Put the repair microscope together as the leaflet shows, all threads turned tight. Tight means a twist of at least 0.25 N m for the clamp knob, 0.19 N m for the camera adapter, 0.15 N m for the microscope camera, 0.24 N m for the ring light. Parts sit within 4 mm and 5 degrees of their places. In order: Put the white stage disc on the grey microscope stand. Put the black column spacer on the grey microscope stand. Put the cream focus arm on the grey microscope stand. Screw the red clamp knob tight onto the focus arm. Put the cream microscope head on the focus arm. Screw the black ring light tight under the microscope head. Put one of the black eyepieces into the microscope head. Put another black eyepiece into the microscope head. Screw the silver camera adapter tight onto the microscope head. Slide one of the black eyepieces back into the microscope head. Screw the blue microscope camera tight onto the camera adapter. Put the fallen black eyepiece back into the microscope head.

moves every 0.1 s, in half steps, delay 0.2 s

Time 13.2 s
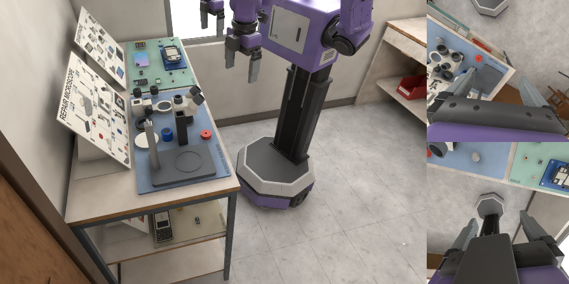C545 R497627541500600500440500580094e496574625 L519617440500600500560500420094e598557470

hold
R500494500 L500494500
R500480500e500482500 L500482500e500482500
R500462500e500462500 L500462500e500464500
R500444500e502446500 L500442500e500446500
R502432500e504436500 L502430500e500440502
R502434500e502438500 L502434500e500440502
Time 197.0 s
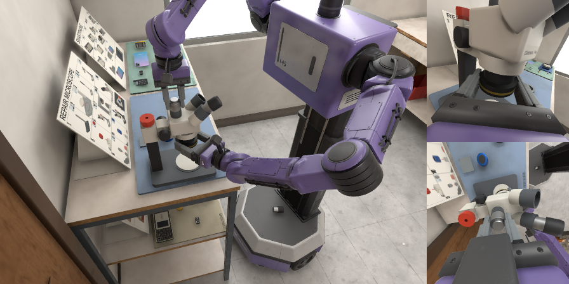C545 R471629416500600500597500523031e518541478 L474663419420500560560500580070e568611343

R500500500500500500504
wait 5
R500500500500500500512 L500500500500498500512
hold
hold
hold
hold
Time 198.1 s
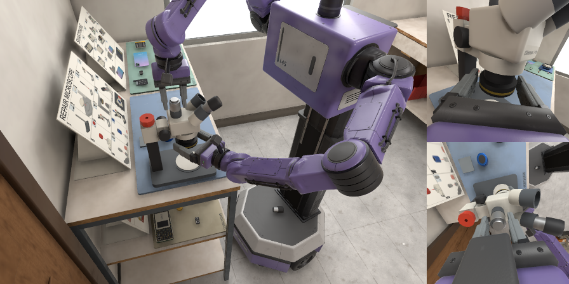C545 R471629416500600500597500523043e518541478 L474664419419500559559500581082e568612343

hold
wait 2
R500500500500454500500
R500500500500406500500
R500498500500366500500
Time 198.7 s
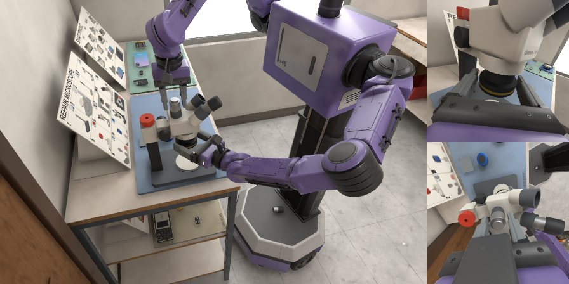C545 R471629416500600500596500526043e517541478 L474664419419500559559500581082e568612343

R500498502500350498500e443512542
R498498502498346500500
R498500500498344500500
R498500500498342500500e439526542
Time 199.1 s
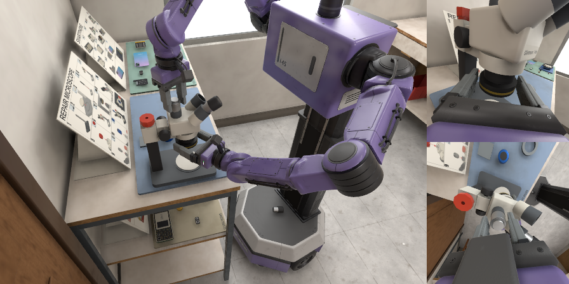C545 R471629416501600501553499585043e510543483 L474663419419500559559500581082e568612343

R500500500500342500500
R500500500500342500500e439536538
R500500500500342500500
R500500500498342500500
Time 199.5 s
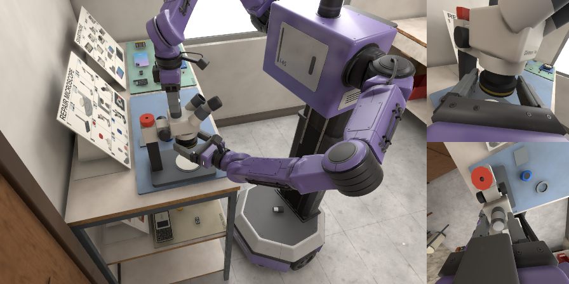C545 R471629416500600500472500596043e500547490 L474663419419500559559500581082e568612343

R500500500498342500500e448546531
R500500500500342500500
R500500500500342500500e452552525
R498498500500342500500
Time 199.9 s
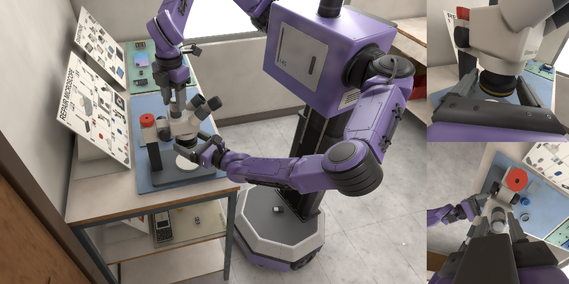C545 R471629416500600500410500543043e492554495 L474664419419500559559500581082e568612343

R498500500500342500500
R500500500498342500500e461554517
R500500502498342500500 L500500500
R500500502498342500500e465558514
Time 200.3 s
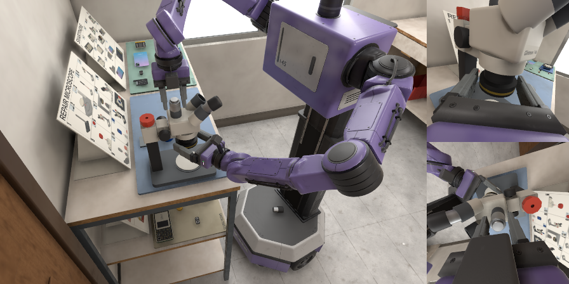C545 R471629416500600500408500460043e486561497 L474663419419500559559500581082e568612343

R500500502500342500500
R500500500500342500500e474558506
R500500500500342500500
R500500500498342500500
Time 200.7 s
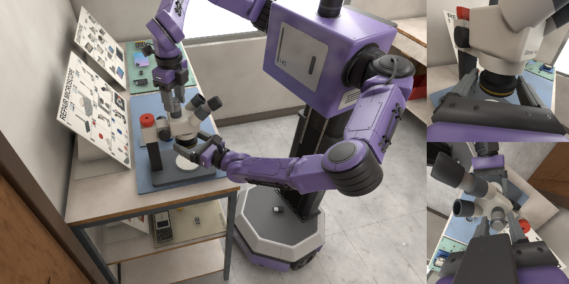C545 R471629416501600500459500409043e482568499 L474664419419500559559500581082e568612343

R500500500498342500500e480556501
R500500500498342500500
R500500500500342500500
R498500500500342500500e486558493
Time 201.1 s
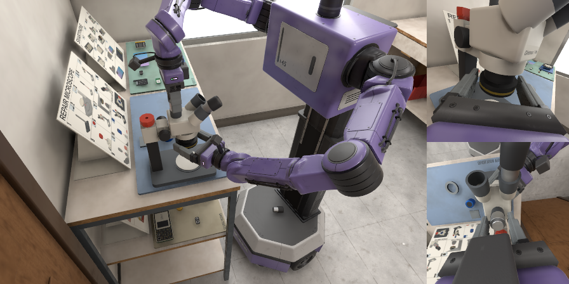C545 R471629416501600500551500414043e478578499 L474663419419500559559500581082e568612343

R500500500500350500500
R500500500498388500500
hold
R500500502500472500500
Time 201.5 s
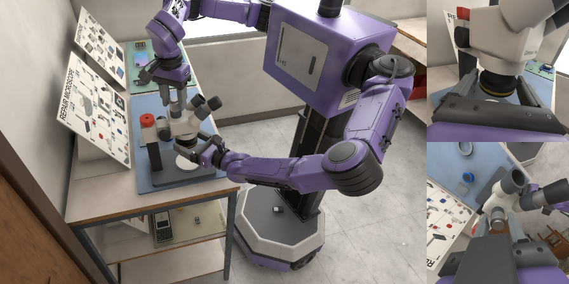C545 R471629416501600500597499476043e476586499 L474664419419500559559500581082e568612343

hold
hold
hold
R500500500500500500483 L500500500500500500481
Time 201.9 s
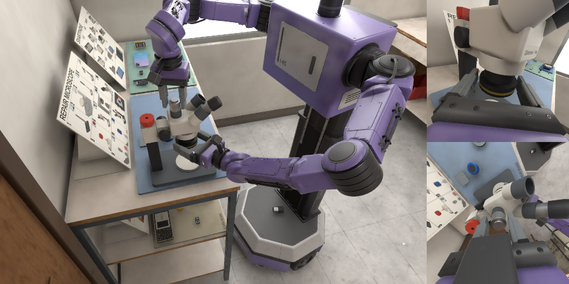C545 R471629416501600500599499488043e476587499 L474664419419500559559500581082e568612343

hold
hold
R500500500
R500500500500508500500
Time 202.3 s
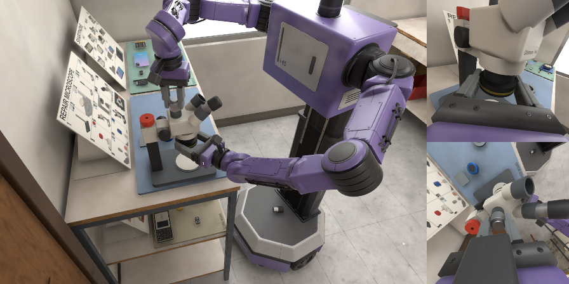C545 R471629416501600501599499488031e476587498 L474664419419500559559500581070e568612343

R500500500500546500494 L500500500500500500493
R500500500500592500500e506470504
R500500500500630500500
R500500500500648500504e510454505
R500498500500652500500 L500500500500496500500
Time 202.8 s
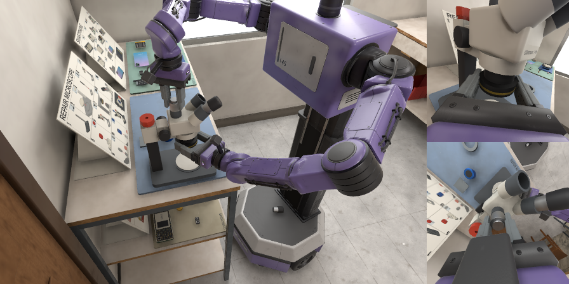C545 R471629416501600500589500454031e476584499 L474664419420500560560500580070e568611343

R502498500500656500500
R500498498500656500500e518446501
R500498498502656500500
R502498498502656500500e522450497
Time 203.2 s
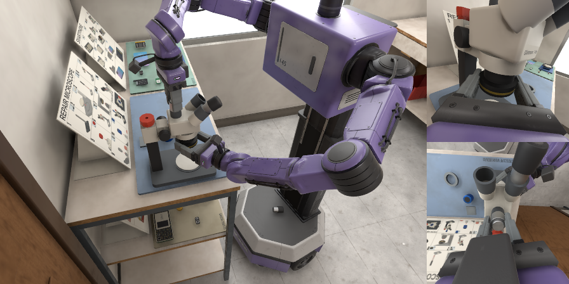C545 R470629416501600500528500404032e479575500 L474664419419500559559500581070e568612343

R502498498502656500500
R502498498500656500500e524450494
R500498498500658500500
R500498498500658502500e531448488
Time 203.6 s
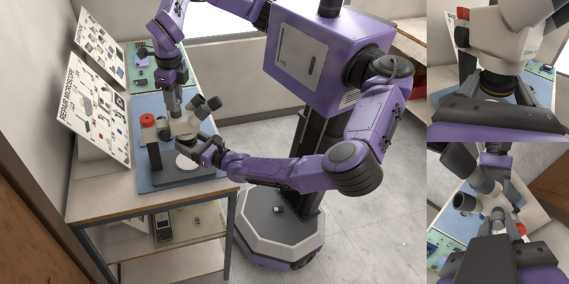C545 R471629416501600500449501414032e482567499 L474664419419500559559500581070e568612343

R498498500502658502500
R498498500502656500500e535450482
R498498500500656500500
R500498500500656500500e541454481
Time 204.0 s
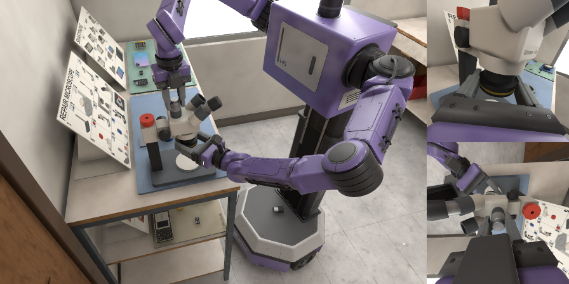C545 R471629416500600500402501480031e487559497 L474664419419500559559500581070e568612343

R500498502502658500500
R500500500502656500500
R502500500502656500500e550458471
R502498500500656502500
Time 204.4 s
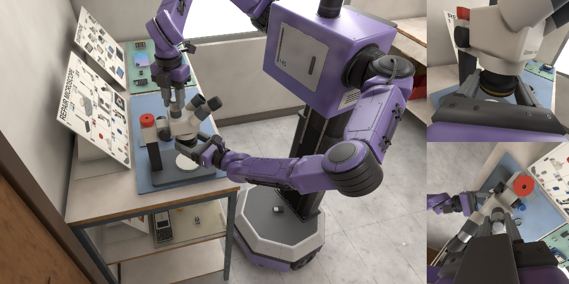C545 R471629416501600501419500559032e494552493 L474664419419500559559500581070e568612343

R502498500500656502500
R502498500500656500500e554466466
R502498500500658500500
R502498498500656500500e553476461
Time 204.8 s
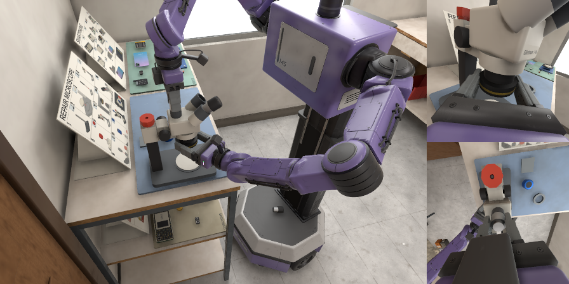C545 R470629416500600500488500599032e502546488 L474664419419500559559500581070e568612343

R502500498502656500500
R500500498502656500500
R500500498502652500500
R500500498502626500500e544494467
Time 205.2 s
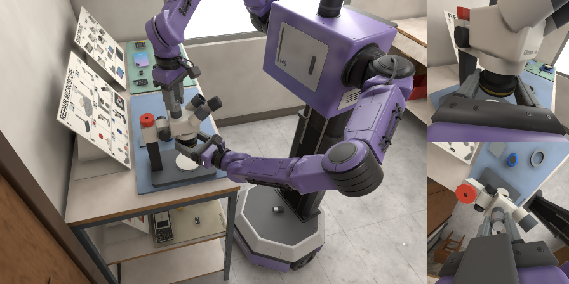C545 R471629416501600500565499576032e511542482 L474664419419500559559500581070e568612343

R500500500500594500500
R500500500500556500500
R500500500500530500500
hold
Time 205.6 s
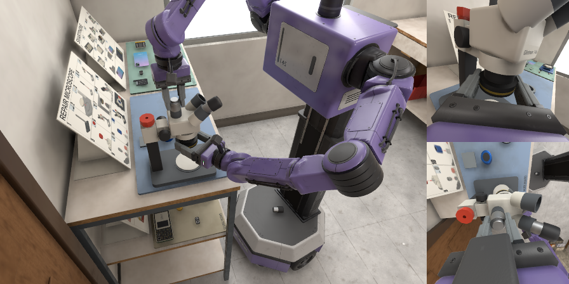C545 R471629416501600500596499528031e517541478 L474664419419500559559500581070e568612343

hold
hold
R498500500500500500504
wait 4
R500500502500502500512 L500500500500500500512
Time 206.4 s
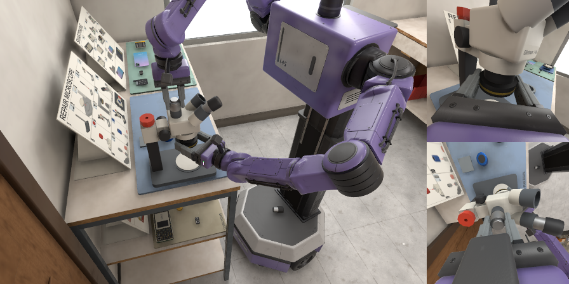C545 R471629416501600500597499523031e517542478 L474664419419500558558500581070e568612343

hold
hold
R500500500
hold
hold
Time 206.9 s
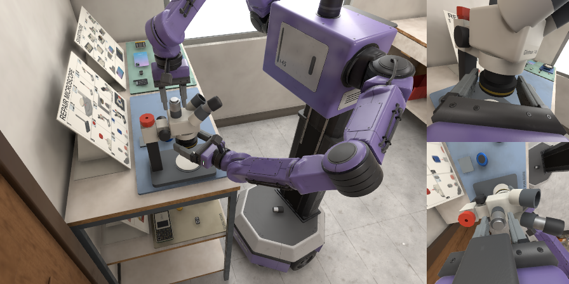C545 R471629416501600500598499522043e517541478 L474664419419500559559500581082e568612343

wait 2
R500474500
R502448500500496500500
R510432501500486498500
R522436501498468494500 L500498500
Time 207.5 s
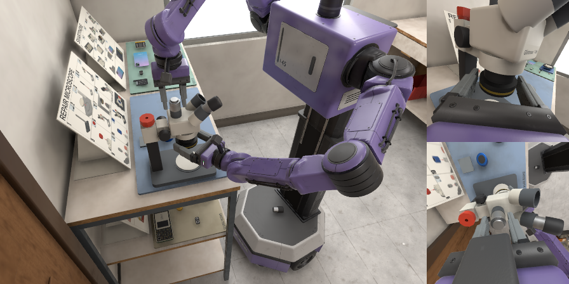C545 R471626416501600500597499522043e518541478 L474664419419500558558500581082e568612343

R540454501495440488500
R556472498489414481500
R568484499485394479500e458496557
R576488499479386479500e450502561
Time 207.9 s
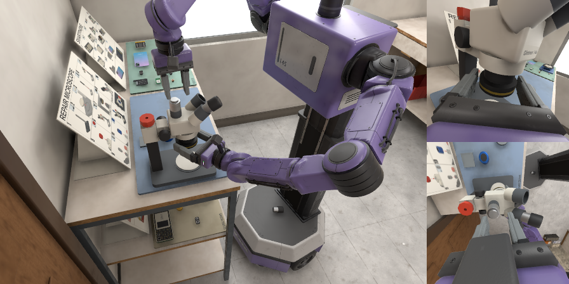C545 R474618416504600499591496540043e518539481 L474663419419500558558500581082e568612343

R580488499475382480500e446508561
R580486499471382480500
R578486499469386482500
R572490499469396484500
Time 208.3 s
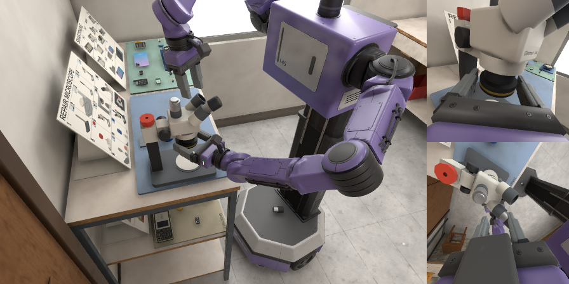C545 R488616416519598495544496590043e510539492 L474663419419500558558500581082e568612343

R558504498475422488500
R540516497483450491500
R524518498
hold
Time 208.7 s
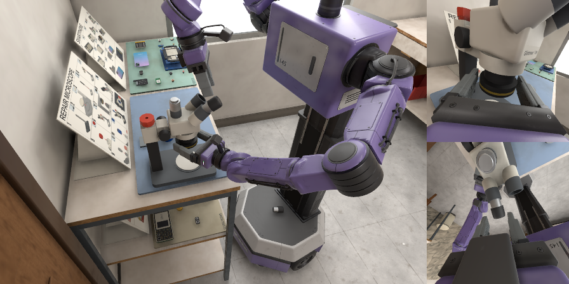C545 R497616415529595492499508600043e503542498 L474663419419500558558500581082e568612343

hold
R502502500
hold
hold
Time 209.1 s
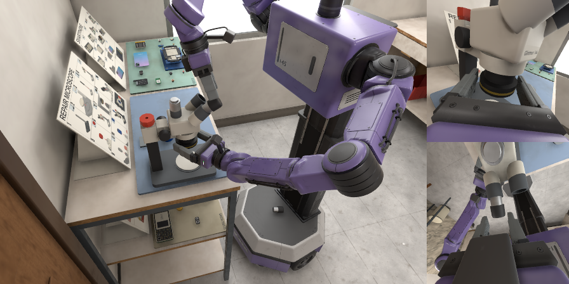C545 R499617415531595492495510599043e503543498 L474663419419500558558500581082e568612343

hold
R504516500500500502504
R510532499502502502500
R514544499
R516544497502502502500e495508488
R514540497
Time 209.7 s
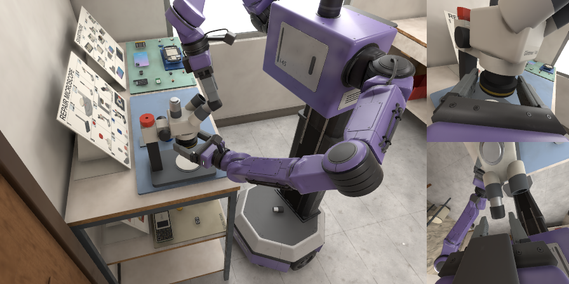C545 R500620415530595492495510599047e503543497 L474663419419500558558500581082e568612343

R510532497
hold
hold
hold
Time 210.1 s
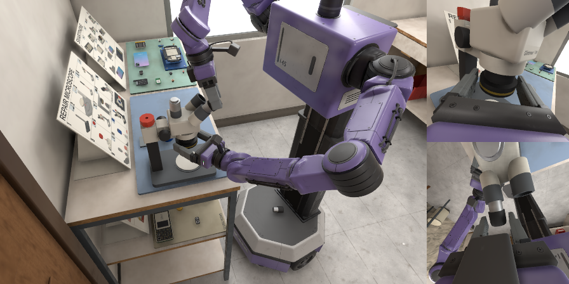C545 R502626415529595493495509599047e502544495 L474663419419500558558500581082e568612343

hold
R500500500500500500485
hold
hold
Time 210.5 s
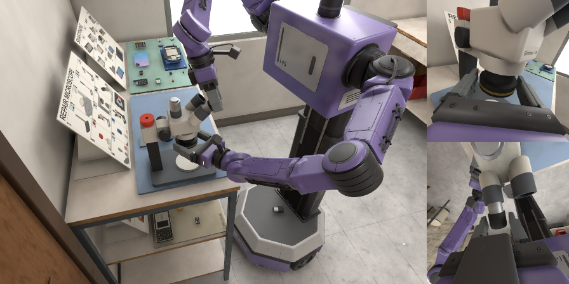C545 R502627415529595493495509599042e502544495 L474663419419500558558500581082e568612343

hold
R500500500500500498500
R498498502499496488500
R496494504496492476500
R494494504494488470500
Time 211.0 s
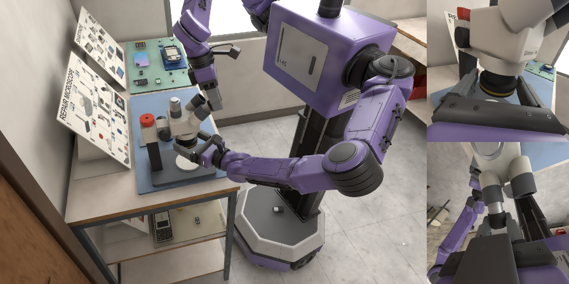C545 R502627415531595493495509599034e501544495 L474663419419500558558500581082e568612343

R490496503494488470500
R488502501497492478500
R486508499
R486514497
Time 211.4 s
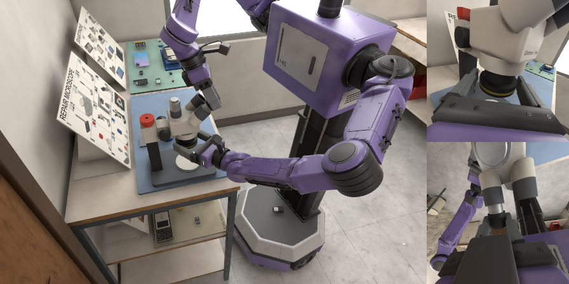C545 R500626415545589493491513599034e495550496 L474663419419500558558500581082e568612343

R486516497
R488512497
hold
hold
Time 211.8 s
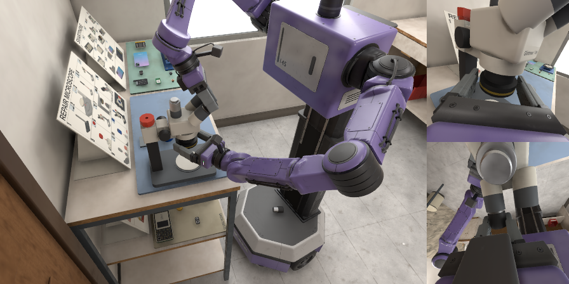C545 R498628415547588493491513599034e493552495 L474663419419500558558500581082e568612343

hold
hold
hold
L500500500500500500485
hold
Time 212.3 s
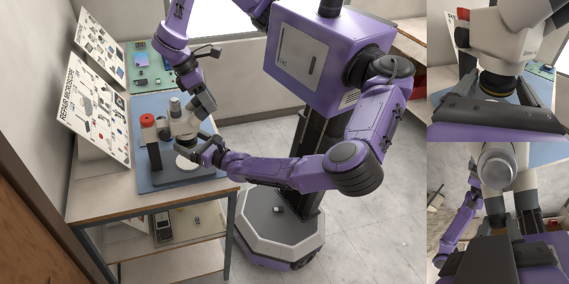C545 R498628414547588493491513599034e493553495 L474663419419500558558500581082e568612343

L502500500
L502500500500498500500
L500500500500492500500
L500500500500484500500
L500500498500474500500
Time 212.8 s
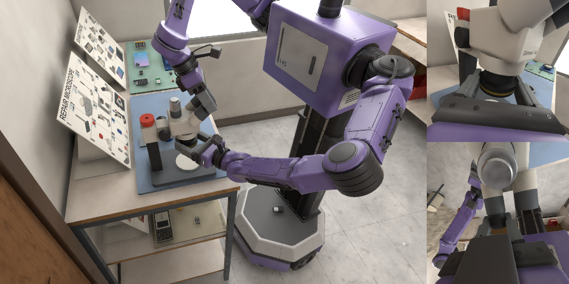C545 R498628414547588493491513599034e493553495 L474663419419500558558500581070e568612343

L500500498500466500500
L500500498500462500500
L502500498500462500500
R500502498498500500500 L502500498498470500506
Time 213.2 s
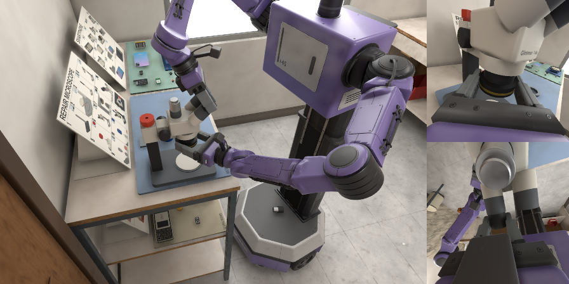C545 R498628415547588493491513599035e493553495 L474663419412500548548500588071e570616343

hold
hold
hold
hold
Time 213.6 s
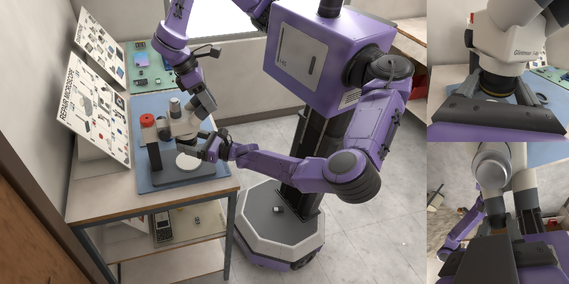C545 R498628415548588493491513599035e493553495 L474663418406500535535500594072e570619343

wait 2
L502500500500498500519
hold
L502502500
hold
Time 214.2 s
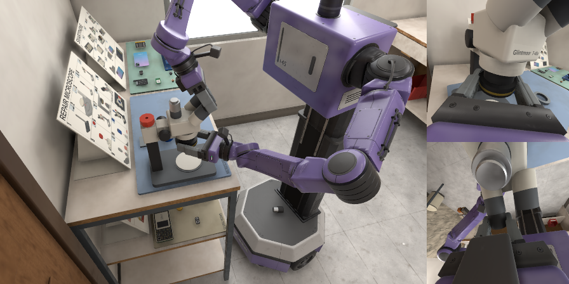C545 R498628415548588493491513599035e493553495 L474663419406500535535500594091e570619343

hold
hold
hold
hold
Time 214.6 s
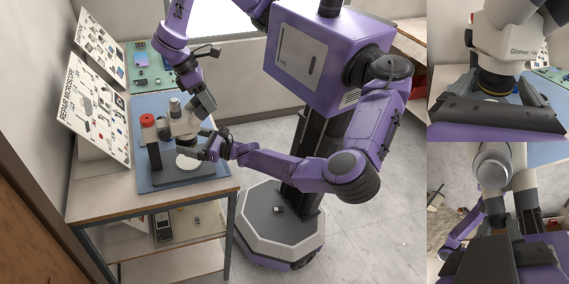C545 R498628415547588493491513599035e493553495 L474663419406500534534500594090e570620344

R500502498500500500525
hold
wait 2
R494486502
R482464505
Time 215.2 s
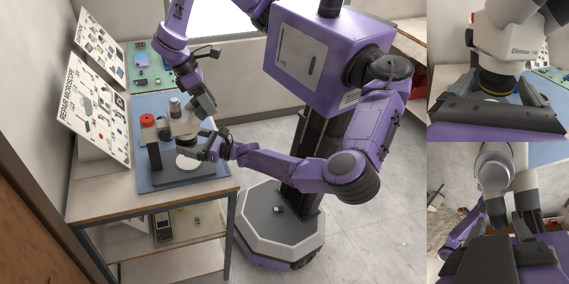C545 R498629414547588493491513599060e493553495 L474664418406500534534500594090e570620344

R468444506
R459432509498498502500
R450442521496488506500 L516498495
R439462538489474509500e488504531 L545498485
